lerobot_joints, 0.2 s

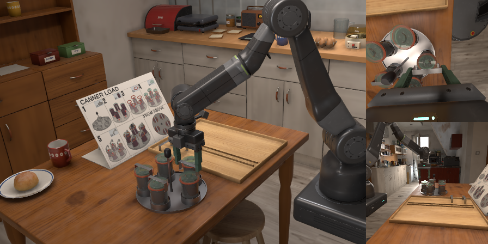R joints -44 35 87 0 58 -47, 456 288 901, 0 0 -100, -100 -1 0, 74. Torso joints 392. Base. Camera -292 1112 1536, 62 -68 -40, -76 -65 -8
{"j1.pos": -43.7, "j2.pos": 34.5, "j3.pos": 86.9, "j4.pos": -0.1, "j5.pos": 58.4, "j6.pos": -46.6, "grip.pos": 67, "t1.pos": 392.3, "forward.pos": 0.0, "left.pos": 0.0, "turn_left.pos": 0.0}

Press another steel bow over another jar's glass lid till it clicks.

{"j1.pos": -43.6, "j2.pos": 36.1, "j3.pos": 87.9, "j4.pos": -0.1, "j5.pos": 55.9, "j6.pos": -46.6, "grip.pos": 58, "t1.pos": 392.3, "forward.pos": -0.1, "left.pos": -0.1, "turn_left.pos": 0.0}
